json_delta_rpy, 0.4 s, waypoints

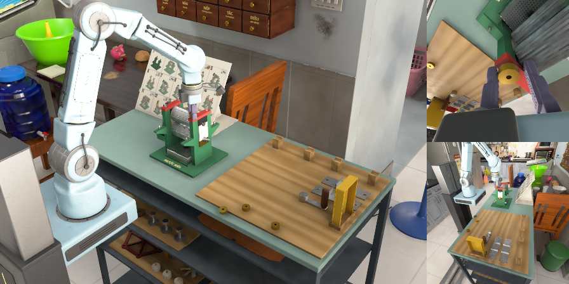R 450 -122 213, 0 0 -100, 54 84 0, 32. Base. Camera -562 -1096 955, 64 57 -52, 65 -76 -3

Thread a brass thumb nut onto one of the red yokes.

{"arm": {"position": {"x": 2.6, "y": -0.8, "z": 0.9}, "rotation": {"roll": 0.0, "pitch": 0.0, "yaw": 12.3}}, "base": {"forward": 0.0, "left": -0.5, "turn_left": 0.0}}
